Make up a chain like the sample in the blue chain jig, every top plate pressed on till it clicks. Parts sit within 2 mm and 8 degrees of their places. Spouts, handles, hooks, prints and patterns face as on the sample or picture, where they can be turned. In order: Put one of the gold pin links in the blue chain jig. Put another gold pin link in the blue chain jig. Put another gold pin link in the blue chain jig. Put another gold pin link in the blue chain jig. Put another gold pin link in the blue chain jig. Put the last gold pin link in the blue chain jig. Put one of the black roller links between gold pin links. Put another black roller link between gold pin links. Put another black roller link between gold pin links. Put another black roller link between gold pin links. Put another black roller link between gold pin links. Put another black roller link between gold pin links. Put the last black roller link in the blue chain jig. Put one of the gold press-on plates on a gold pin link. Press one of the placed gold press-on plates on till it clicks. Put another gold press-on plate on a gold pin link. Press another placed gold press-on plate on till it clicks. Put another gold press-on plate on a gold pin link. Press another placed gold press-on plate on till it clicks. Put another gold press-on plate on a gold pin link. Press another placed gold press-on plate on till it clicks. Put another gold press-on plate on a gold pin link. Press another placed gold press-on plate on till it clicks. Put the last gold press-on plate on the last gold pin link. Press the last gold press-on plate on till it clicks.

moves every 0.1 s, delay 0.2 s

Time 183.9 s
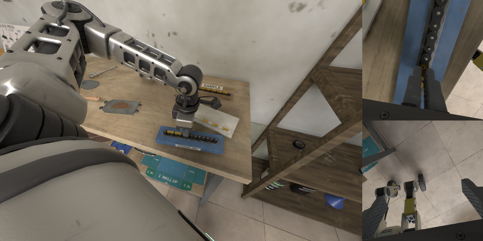C548 R606551252500600500578500438110e604488180 L504596321500600500481500402006e437519338 E539548

L500502500
L500504500
L500507500
L500511500
L500514500
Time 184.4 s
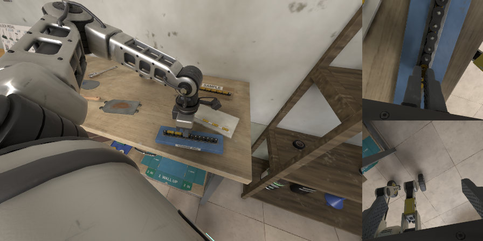C548 R606551252500600500578500438110e604488180 L504597321500600500481500402006e438519338 E539548

L500517500
L500518500
hold
hold
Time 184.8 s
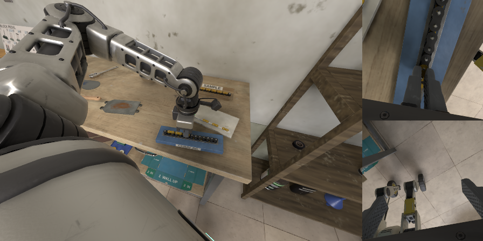C548 R606551252500600500578500438110e604488181 L504598322500600501481501402006e438519339 E539548

hold
L499507500
L500497501499500500516
L505492506500504500500e503493500
L512491512500509500500
L523496523500512500500
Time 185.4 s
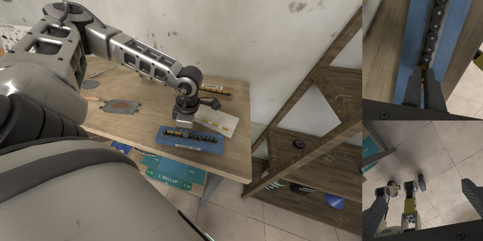C548 R606551252500600500578500438110e604488180 L504597321500600500481500402012e437519338 E539548

L533502533500513500500
L537507536500513500500
L535511535500513500500
L526510527500513499500e526504502
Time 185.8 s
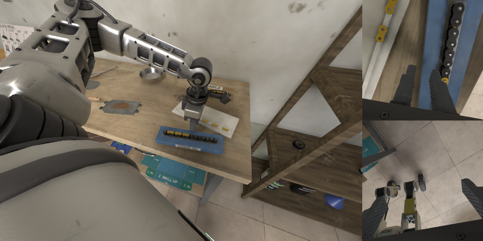C548 R606551252500600500578500438110e604488180 L513595331500600500465500406022e446518340 E539548

L517507516500511499500
L508503508501506499500
L502501502
L500500500500500500500
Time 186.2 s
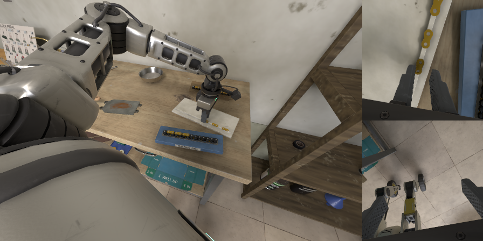C548 R606551252500600500578500438110e604488180 L525599343500600500448500414022e457520341 E539548

hold
hold
L500505500
L499510500
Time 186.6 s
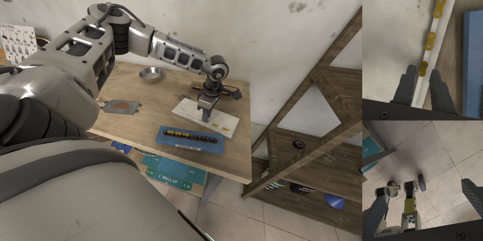C548 R606551252500600500578500438110e604488180 L526599344500600500447500415022e458520341 E539548

L499510500500499500500
L500506500
L500503500
hold
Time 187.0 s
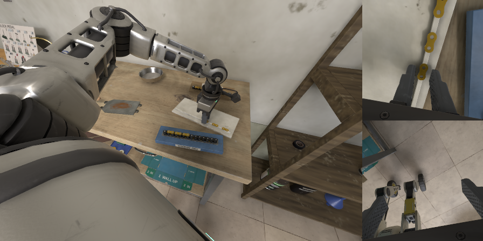C548 R606551252500600500578500438110e604488180 L526602343500600500447500415022e458521341 E539548

hold
L500500500500500500478
hold
hold
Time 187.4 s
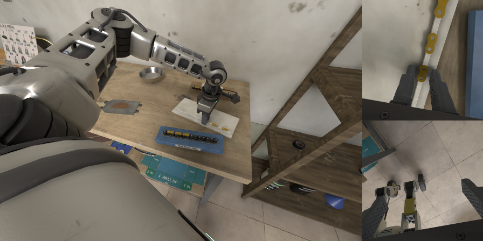C548 R606551252500600500578500438110e604488180 L526603343500600500448500415022e458522341 E539548

hold
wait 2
L500494500
L500488499
L497484494500496500500
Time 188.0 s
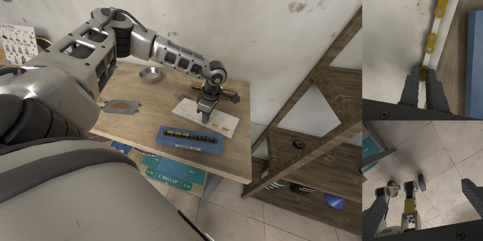C548 R606551252500600500578500438110e604488180 L526603343500600500448500415011e458522341 E539548

L492483487500491500500
L484486476500488500500
L478491466500487500500
L475497461500487500500
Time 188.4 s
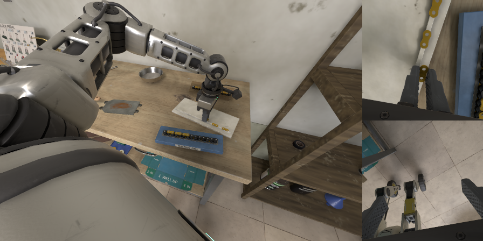C548 R606551252500600500578500438110e604488180 L525598342500600500451500413011e455519341 E539548

L476501462499487501500e484496498
L483503472499488501500
L490504482500490500500
L495505492500494500500
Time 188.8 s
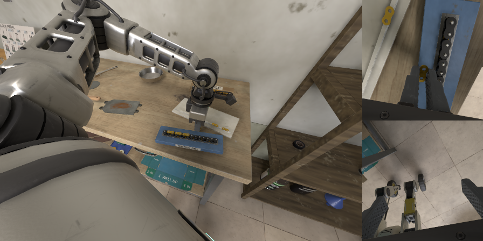C548 R606551252500600500578500438110e604488180 L514595325500600500472500404011e447517340 E539548

L498505498
L500503500
hold
hold
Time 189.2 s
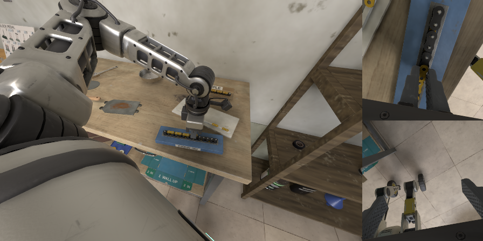C548 R606551252500600500578500438110e604488180 L511597320500600500481500402011e446517340 E539548

hold
L500501500
hold
L500502500
L500502500
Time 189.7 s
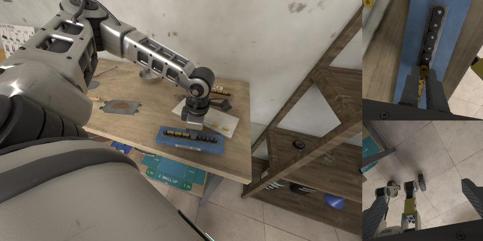C548 R606551252500600500578500438110e604488180 L511597320500600500481500402011e446517340 E539548

L500502500
L500502500
hold
hold
